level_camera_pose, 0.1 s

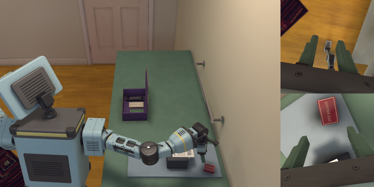R 370 1310 1001, 24 97 -7, -30 0 -95, 70. L -771 1291 1540, 2 99 12, 100 -1 -3, 34. Base. Camera 1435, -1 64 77, 100 1 0
R592827500524597493470500405070 L307823635502599512600499497034 B500500500

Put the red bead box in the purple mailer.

R598832497520598494469500405070
